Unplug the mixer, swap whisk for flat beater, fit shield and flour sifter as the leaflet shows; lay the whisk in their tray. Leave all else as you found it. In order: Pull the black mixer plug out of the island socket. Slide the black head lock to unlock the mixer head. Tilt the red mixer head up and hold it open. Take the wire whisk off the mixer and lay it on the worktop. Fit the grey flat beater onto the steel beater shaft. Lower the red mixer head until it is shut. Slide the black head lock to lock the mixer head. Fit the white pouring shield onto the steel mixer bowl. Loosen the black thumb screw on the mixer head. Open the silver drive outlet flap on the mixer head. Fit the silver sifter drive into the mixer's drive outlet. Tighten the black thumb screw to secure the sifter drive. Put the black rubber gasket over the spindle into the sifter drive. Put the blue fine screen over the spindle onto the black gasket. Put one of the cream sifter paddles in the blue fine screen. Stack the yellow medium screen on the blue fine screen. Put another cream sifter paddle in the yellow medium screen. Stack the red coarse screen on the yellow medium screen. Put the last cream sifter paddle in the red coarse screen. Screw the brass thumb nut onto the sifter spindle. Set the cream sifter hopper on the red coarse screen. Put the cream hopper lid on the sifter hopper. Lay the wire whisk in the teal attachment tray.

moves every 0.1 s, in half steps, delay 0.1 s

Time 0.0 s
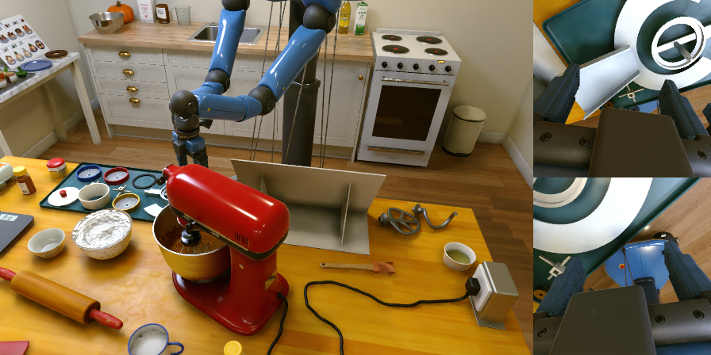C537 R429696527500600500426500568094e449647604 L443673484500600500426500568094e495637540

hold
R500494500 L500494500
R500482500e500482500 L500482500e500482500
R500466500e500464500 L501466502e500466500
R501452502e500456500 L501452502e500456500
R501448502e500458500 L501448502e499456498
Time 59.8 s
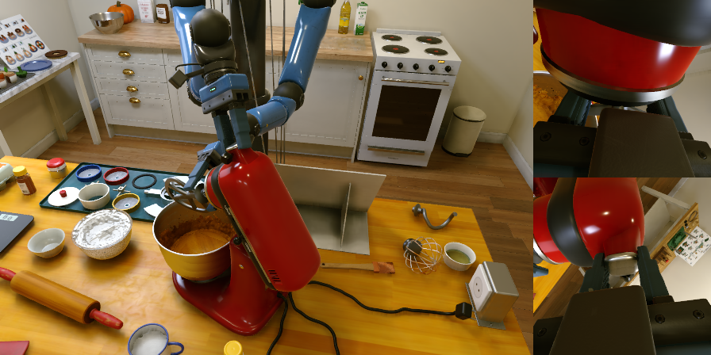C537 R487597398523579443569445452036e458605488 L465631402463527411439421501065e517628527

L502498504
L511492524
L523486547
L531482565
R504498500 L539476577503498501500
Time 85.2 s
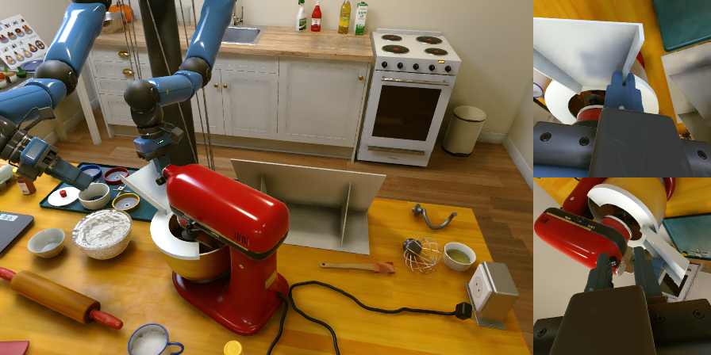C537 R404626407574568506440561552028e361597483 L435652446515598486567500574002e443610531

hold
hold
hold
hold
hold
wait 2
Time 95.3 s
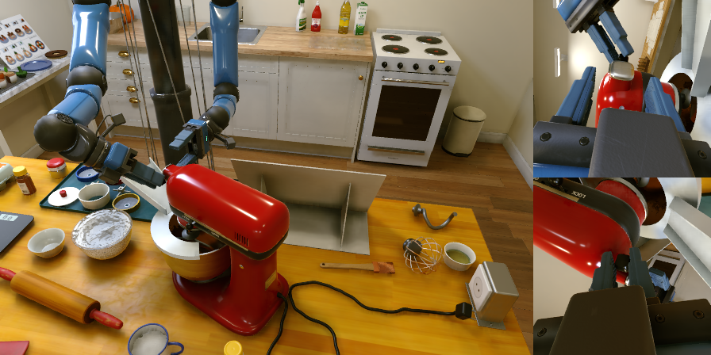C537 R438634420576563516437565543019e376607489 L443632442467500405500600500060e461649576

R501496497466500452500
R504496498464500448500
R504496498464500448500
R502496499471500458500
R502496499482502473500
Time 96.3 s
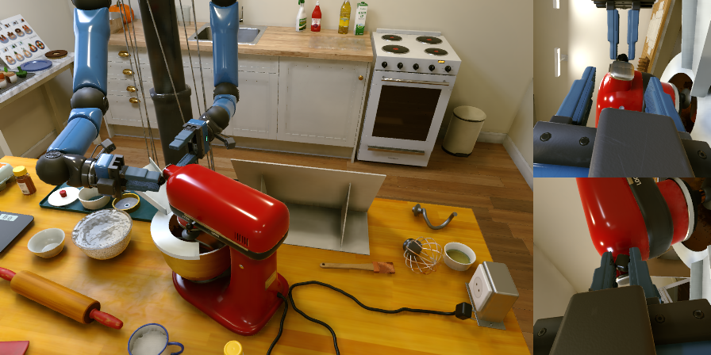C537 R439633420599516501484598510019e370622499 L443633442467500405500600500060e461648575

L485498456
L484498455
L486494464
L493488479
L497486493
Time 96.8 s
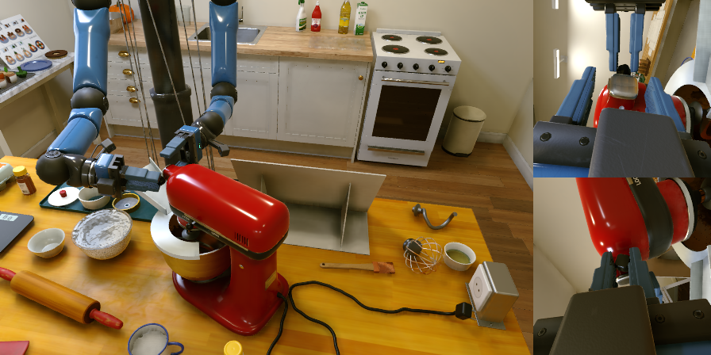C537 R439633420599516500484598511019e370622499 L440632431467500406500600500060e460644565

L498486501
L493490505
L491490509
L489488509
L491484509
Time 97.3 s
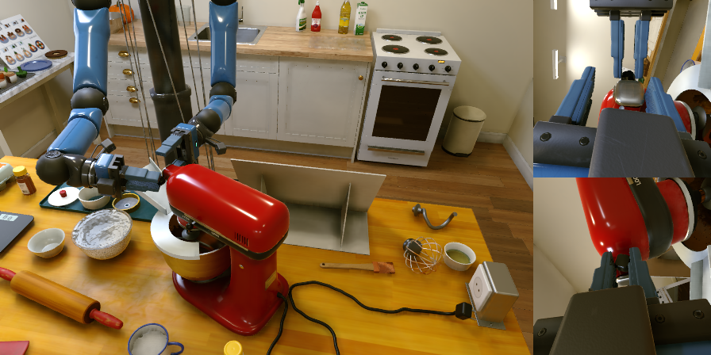C537 R439633420599516501484598511019e370622499 L438630432467501406500600501061e459645566

R502496499500500500500 L492478508
L495470504
L501458502
L505452498
L507464497
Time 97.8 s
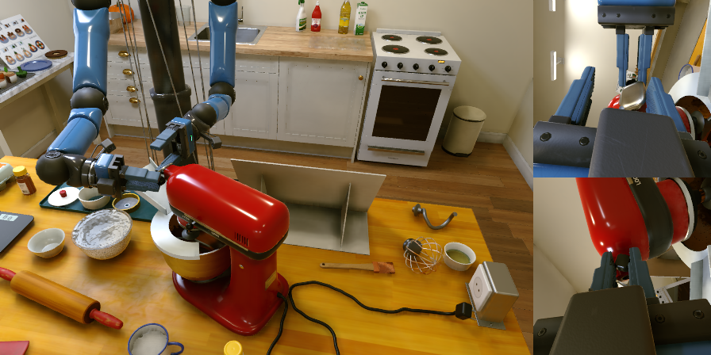C537 R439633420599516501484598511019e370622498 L435624433467501406499600501060e459644565

L502486499
hold
L501496502
hold
hold
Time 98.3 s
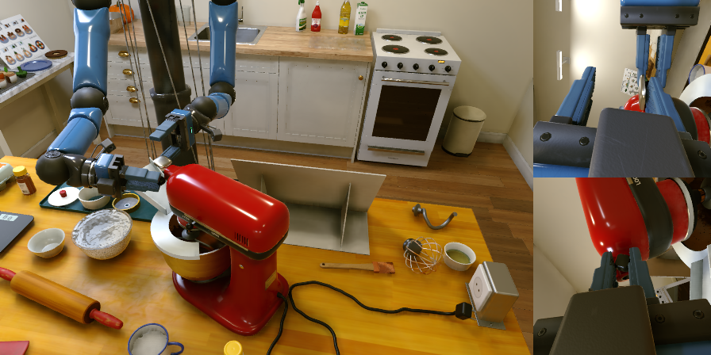C537 R439633420599516501484598511019e370622499 L436620433467500405500600500060e459644565

R501500502
hold
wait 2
R501500502501500502510 L502500504500500500467
L506502519
R501500502500500500500 L513506538503500503500
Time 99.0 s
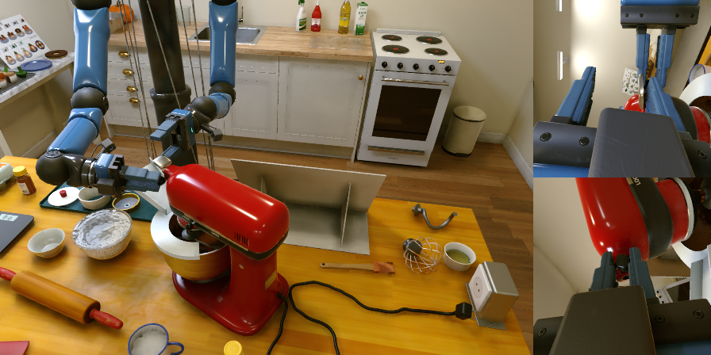C537 R439633420599516501484598511024e370622499 L437621434467500405500600500060e459645566

L520514555516496517500
R501498502 L520522561532492534500
L513532553545486543500
L505538541552478549500
L502546534554472553500
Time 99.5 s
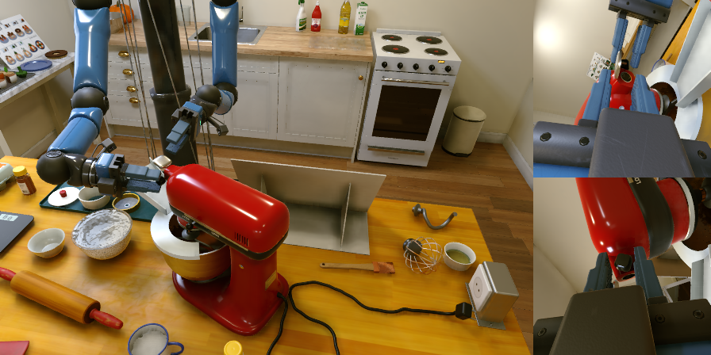C537 R439633420599516501484598511029e370622499 L440628449474521406467590529027e459649576

L500552535555466554500
R490498498 L499554538554462553500
R479494498499500498500 L499556542554458553500
R469492503498498495500 L496556545553454551500
R459494507494494492500 L494556546552452549500
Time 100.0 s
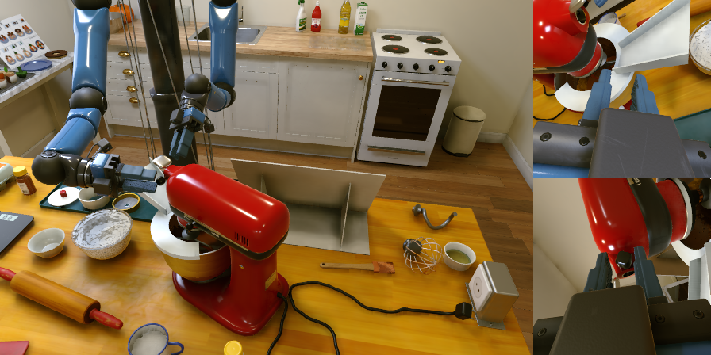C537 R435632420599514501486598510029e368622499 L440643460488556418418541540027e456649577

R454498510492492486500 L490556546552452547500
R453500512490490483500 L488556547552452547500
R464502512491490484500 L486554548553450545500
R475500507493492490500 L486554548553450545500
R487500506496496495500 L484552549553450545500
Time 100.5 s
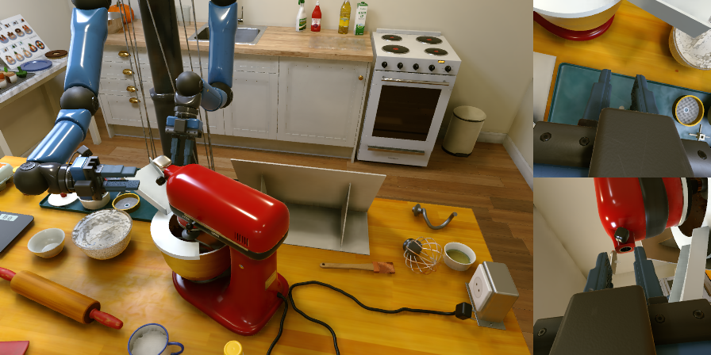C537 R424633422600502508498600502029e363620496 L437658472488584448401487502027e455647572

L485552550554450542500
R501498502 L483548549555450539500
L482546548555450539500
L482546548555450539500
L481544546555450539500
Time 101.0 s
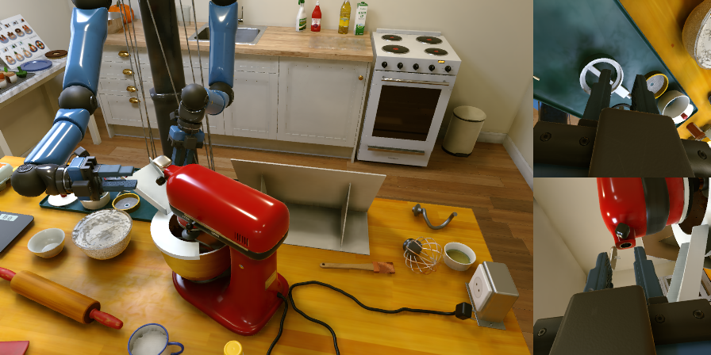C537 R423632422600501509498600501029e362620496 L432672486468594484424465445027e457646569

L481540541556450537500
L479538538557450536500
L480536533557450536500
L479534527555450535500
L484526518545460528500
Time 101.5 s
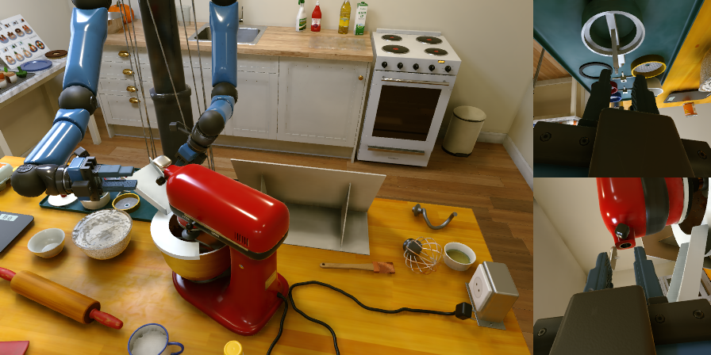C537 R423632422600502509498600501029e362620496 L426683495438578509471488405027e461646569

L489518509530472519500
L495508504515484509500
L499502503505494502500
hold
hold
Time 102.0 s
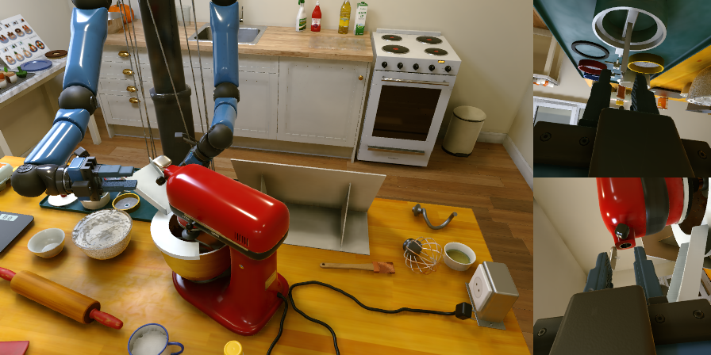C537 R423632422600501509498600501029e362620496 L424685496430571511485500401027e462646570

L496516500
L492532501500502500500
L488542503500504500500
L487546501
L487548501
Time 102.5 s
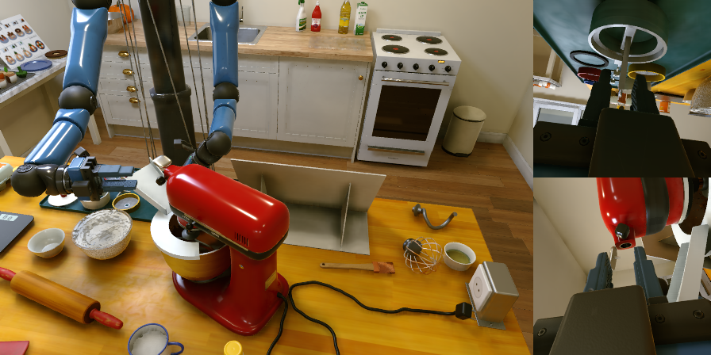C537 R423632422600502509498600501029e362620496 L422694497430571512483500401027e461646569

L488546503500502500500
L490540502
L492532501
L492526501
L493522503
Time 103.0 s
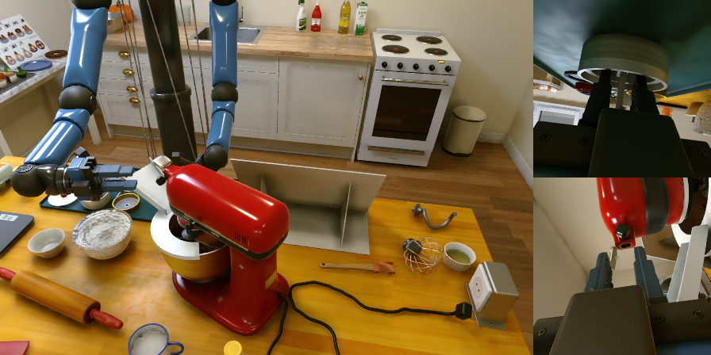C537 R423632422600502509498600501029e362620496 L419704497430570513482501402027e460645567

L495516502
L496510502
L498506501
hold
hold
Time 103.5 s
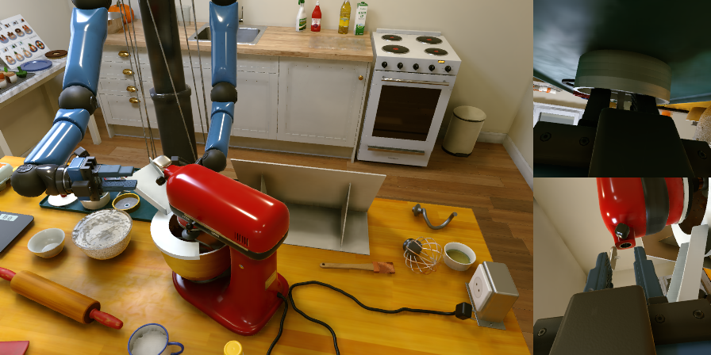C537 R423632422600502509498600501029e362620496 L418707497430571513482500402027e460645567

L500498500
L500498500500500500473
hold
hold
hold
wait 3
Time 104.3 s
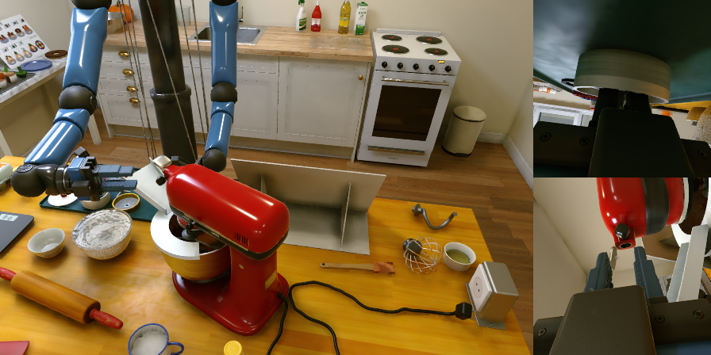C537 R423632422600502509498600501029e362620496 L418707497430571513482500402014e460645567

hold
L501478502
L501458502497504499500
L504446498485524491500
L509444496475546483500
L513454490468562477500
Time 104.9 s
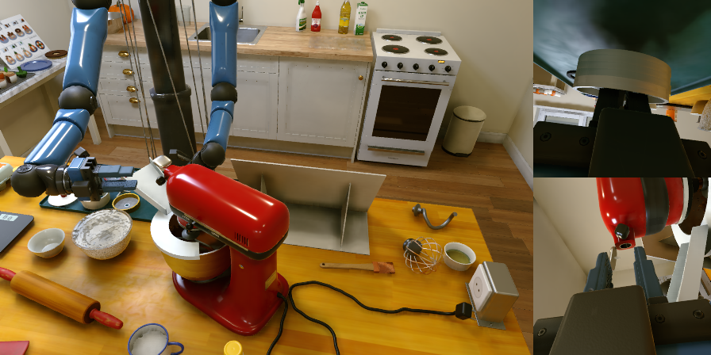C537 R424632422600502509498600501029e362620496 L419698497436575515470494405014e459645567

L517470484467568475500
L518476477466570473500
L521476473466570473500
L522474471468570473500
L523472468467570471500
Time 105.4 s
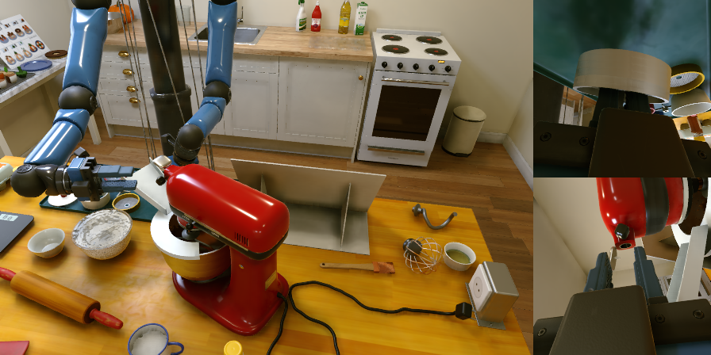C537 R423633422600501509498600501029e362620496 L424691492470593520417485446014e453640559

L522468466469570470500
L522464466472572471500
L522458466474572470500
L523452468476572467500
L524444470479572463500
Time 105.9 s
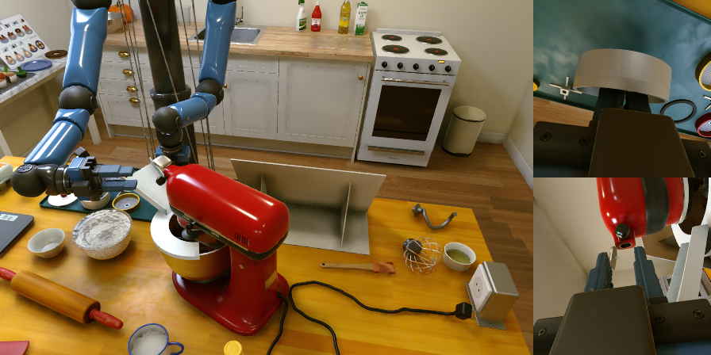C537 R423632422600501509498600501029e362620496 L431681483506600501401506512014e447639558

L522434471481570462500
L522422475485570461500
L520414480489572457500
L516404482495572454500
L508398479500570452500
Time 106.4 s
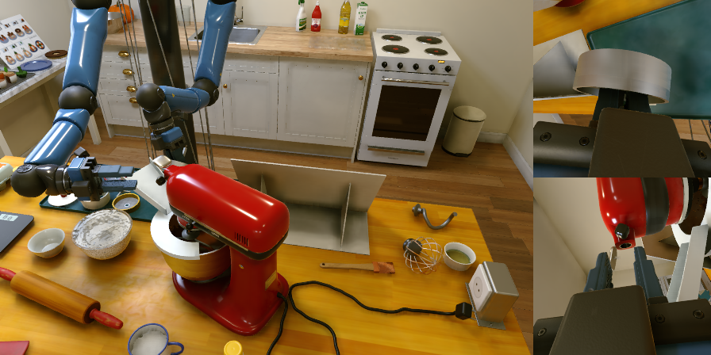C537 R423632422600501509498600501029e362620496 L437661476534590474439543567014e442639560

L491396469510572449500
L470402457519574448500
L445420439526570451500
L430444426533564457500
L428466422535556460500
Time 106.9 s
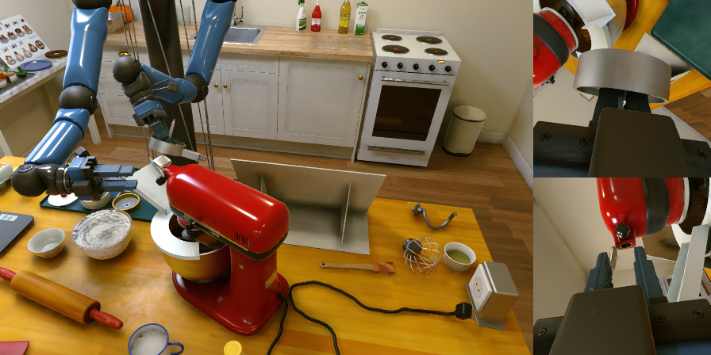C537 R424632422600502509498600501029e362620496 L430637463549577459515539591014e431627549

L432480425536552462500
L450488441530540465500
L475494463520528471500
L492498482512516482500
hold
